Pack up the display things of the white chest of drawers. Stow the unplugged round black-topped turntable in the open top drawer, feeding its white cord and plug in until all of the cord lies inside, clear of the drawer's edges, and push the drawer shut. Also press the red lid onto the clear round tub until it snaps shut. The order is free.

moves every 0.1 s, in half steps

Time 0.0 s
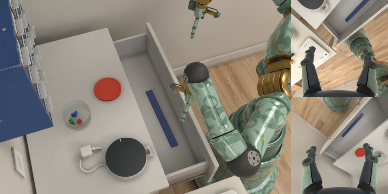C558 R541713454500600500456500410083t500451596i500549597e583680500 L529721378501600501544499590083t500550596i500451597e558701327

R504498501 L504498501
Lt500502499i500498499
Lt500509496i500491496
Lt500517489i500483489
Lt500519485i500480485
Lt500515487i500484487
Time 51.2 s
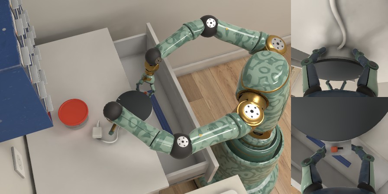C558 R494789434477589460413500550037t500474596i500522596e560742482 L473786398512597522413500550048t500530596i500471597e525752360

Re502468474
Re499486482
hold
hold
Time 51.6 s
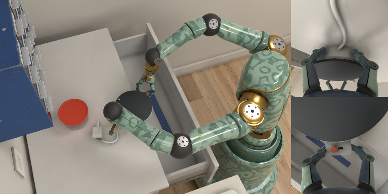C558 R494789434477589460413500550037t500474596i500522596e561736478 L474786398512597522413500550048t500530596i500471597e525752360

hold
R502498498 L504498503
R501498496 L507498507
R499498494 L509498509
R497496492 L509498509
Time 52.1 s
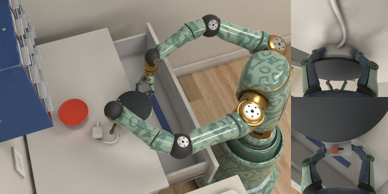C558 R494789433477589460413500550037t500474596i500522596e560737477 L474786399512597522413500550049t500530596i500469596e525752360

R499496490 L507498509
Rt500536482i500455463 L507498509
hold
Lt500501500
R501498492498500500500 Li500503501
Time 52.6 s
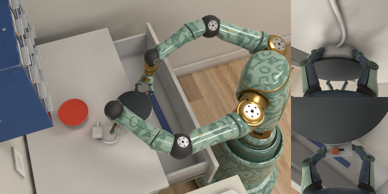C558 R494788433477589461413500550037t500475595i500523596e560737477 L474786399512597522413500550050t500530596i500468596e525752360

Rt500535482i500454462
hold
Li500504501
R505490493 L509490509
R509480493 L512480512502500498500t500499500i500505500
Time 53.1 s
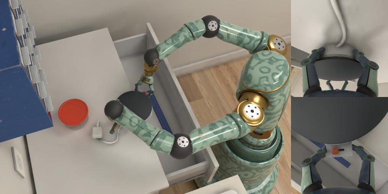C558 R493788433478589460413500550037t500475595i500523596e560737477 L474786399512597522413500550050t500530596i500469597e525752359

R516466498 L520466515502498498500t500492500i500513499
R522454501500496500500 L530454516502496500500t500485498i500523496
R521456505502490500500 L540454516502490500500t500481496i500530492
R519466507502484498500 L544466515502482500500t500485497i500526494
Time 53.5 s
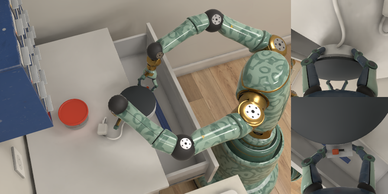C558 R497780435479590461412500547037t500475595i500523596e563732480 L479778400512597523412500547045t500527596i500470597e527750357

R515476506502480498500 L545476513500478500500t500491499i500518497
R511482508504478499500 L545482511500478500500t500497500i500508499
R511486506504476499500 L543486510502478500500t500501500i500503500
R510488503504476499500 L543488512502478498500t500502500i500500501
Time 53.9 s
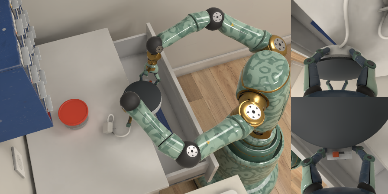C558 R500777438487591461405500532037t500475595i500523596e563732481 L487775401508597524405500532035t500524596i500478596e530750351

R510490501504478499500 L543488512502478498500t500502500i500498500
R510490501506478499500 L542488514502478500500t500503500i500498500
R510490501506476501500 L542490514500478500500i500497500
R510490499504476501500t500536481i500454463 L542490514500478500500t500502500
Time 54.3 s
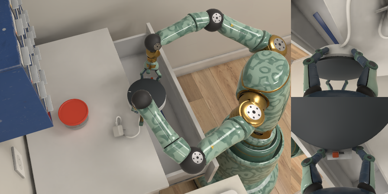C558 R501775440493593464402500519037t500475595i500523596e563733481 L494773402505597525402500518040t500527596i500476596e534750346

R510490499504476499500 L542490516502478500500i500497500
R510490497506476499500 L540490516502480500500
R510492497506476501500 L540490514502480500500
R510492497506476501500 L542490516502480500500i500498501
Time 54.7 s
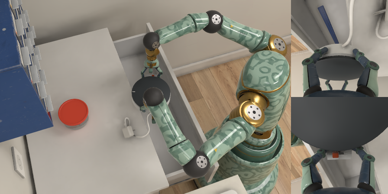C558 R502774442499595468400500502037t500475595i500523596e562733479 L502772404500597525400500501045t500530596i500474596e536750343

R511494496506476501500 L542492518502480500500
R511494496504476501500 L540494518502482500500t500498500
R511496494504476501500 L540496518500482500500i500499500
R513500492504476501500 L540498520500482500500
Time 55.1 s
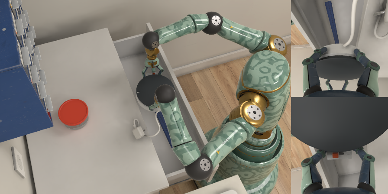C558 R503773443503596472401499486037t500475595i500523596e561734478 L510771406496597525401501484048t500532596i500473597e538750341

R513504492504476501500 L540504520502482500500
R513510492506476501500 L540508520502482500500
R514522490506476503500 L538520520502482500500
R512536490504478503500 L534536519502484502500
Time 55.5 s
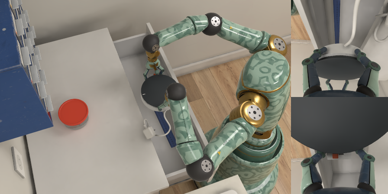C558 R505776443507597479405499468037t500475595i500523596e561735478 L518774408492597524406501466050t500533596i500472597e539750340

R510548489502484500500 L524550518502490502500t500496501
R508558489 L512558512
R506564489498496500500 L505562509502502500500i500498500
R508566489 L503562508t500494500
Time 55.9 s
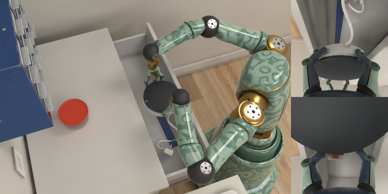C558 R505787443508598481408500462037t500475595i500523596e559741479 L521784410490597523409501460051t500534596i500472597e540754339

R508564489 L503562508
R506564489 L501564508t500493500
R506564489 L501562508t500492500
R506560489 L503558508
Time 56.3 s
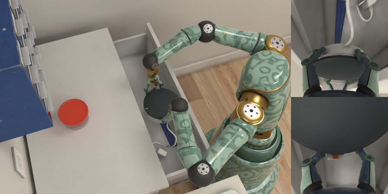C558 R505803443507598480408499461037t500475595i500523596e558748480 L521800410491597523409501459052t500534596i500470597e540758338

R508558489 L503556508t500491500
R508556489 L503556508
R508556489 L503556508t500491500
R506556489 L503554510
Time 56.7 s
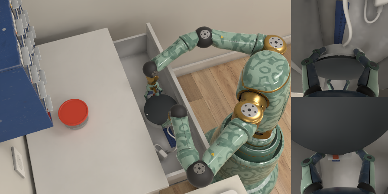C558 R505814443508598480408499461037t500475595i500523596e557756479 L522812410491597523409501459050t500531596i500470597e540761339

R506556489 L503554510
R508554489 L503554508
R508550487 L503550508
R508542489 L503542510t500493500
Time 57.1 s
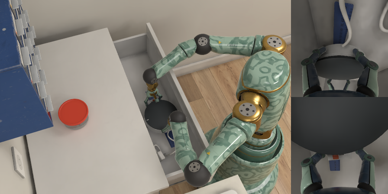C558 R505826443508598480408499461037t500475595i500523596e557765477 L522824410490597523409501459048t500530596i500470597e538764341

R508532489 L501534510
R506524489 L501526510
R506518487 L501516510
R506512487 L501510510
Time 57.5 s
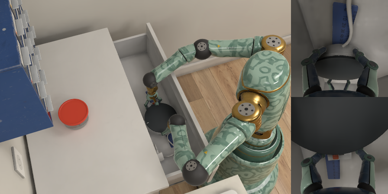C558 R505834444508598481408499461037t500475595i500522596e557769475 L522831410490597523409501459048t500530597i500470597e537767342

R508506487 L501506510
R508502487
hold
Lt500494500
Rt500535483i500456467 Lt500493500i500501500
Rt500519495i500473490 L503502507i500508500
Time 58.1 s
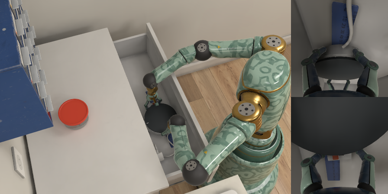C558 R505834444508598481408499461037t500474595i500522596e557770474 L522832410490597523409500459048t500530596i500470597e537767342

Rt500499500i500500501 L503502505t500481496i500527493
Rt500498500i500502500 L506500501t500467488i500542479
Rt500497500i500504500 L506500499t500498500i500495500
R505494491t500493501i500510500 L506490501t500516501i500472503
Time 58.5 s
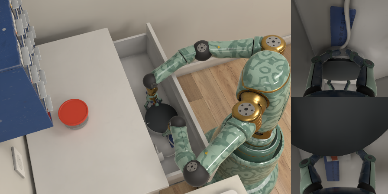C558 R505835443508598481408499460043t500471595i500524596e557770474 L522833409490597523408500460004t500514593i500499589e538767341

R505484495t500493501 L506474499t500528502i500463508
R504464501498508500500t500494501i500508500 L503456492t500523499i500479501
R505442505498516502500t500497501i500505500 L502440486i500494499
R507430505498524502500t500500501i500502500 L498444471499502504500t500499500
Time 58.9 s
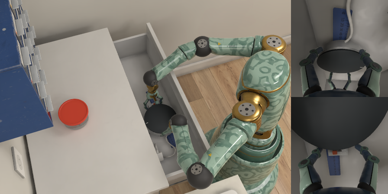C558 R505830443507598479407499464059t500463596i500533597e557765478 L523826407490597524408500461067t500542596i500464597e541764338

R509426505498530502500t500504500i500499500 L487460454499502508500t500493501
R510424503498532502500i500499500e508442529 L478480442501500510500
R510424503498534500500e511442524 L473492437501500510500
R510424503496534499500e513448522 L471498435501500510500t500498500
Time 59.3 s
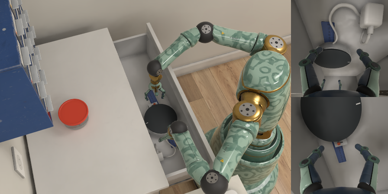C558 R507812443500597477401498489056t500466596i500534597e559752485 L518819395484596524408494461062t500537596i500464597e552760330

R509424505496534501500e513450520 L473500435500500512500
R509426505498534502500e514450516 L478500444499502510500
R510426503498534502500e517450511 L482498457499502508500
R510434503496528501500 L488498474
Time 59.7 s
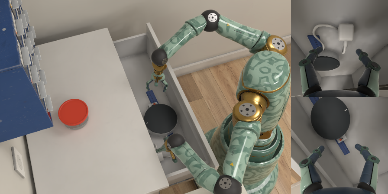C558 R508796444493597475401497514056t500467596i500534597e563741489 L513819383478594524408488462061t500536596i500464596e560758326

R508450501498522500500
R504470503498514500500
R504486501
L504498501500500502500
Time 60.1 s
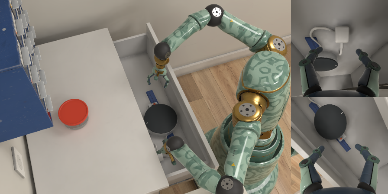C558 R509789444491596474403497525056t500467596i500534597e565736491 L512819382477594524408487462061t500536596i500464596e561758326

hold
L502498500
hold
hold
L500510498504502503500t500496500i500505500
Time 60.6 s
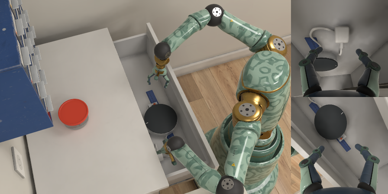C558 R509789444491596474403497525056t500467596i500534597e565736491 L512819382476594524408487462060t500536596i500464596e561758326

L497522493507504505500
L493534491509504507500
L491542491509506507500t500501500
L492540497t500496501i500509500
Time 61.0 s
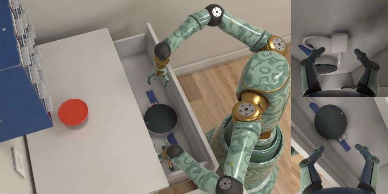C558 R509789444491596474403497525056t500467596i500534597e565736491 L510827380473591531408485465053t500533596i500469596e561758326

L493532505502502502500t500499500i500501500
L495524507t500495500i500508500
L497516506t500501500i500496500
L499506504t500501500
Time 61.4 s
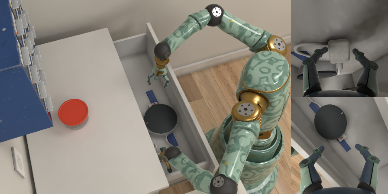C558 R509789444491596474403497525056t500467596i500534597e565736491 L509832381473591532407484465046t500530597i500473597e557760327

L502500502
hold
Lt500495500i500505500
hold
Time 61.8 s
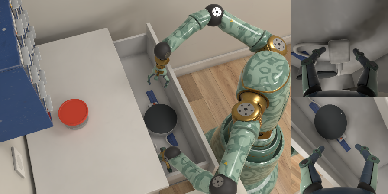C558 R509789444491596474403497525056t500467596i500534597e565736491 L509832381473591532408484465049t500530597i500470597e557760327

hold
Lt500496500i500505500
Lt500495500i500505500
Li500505500
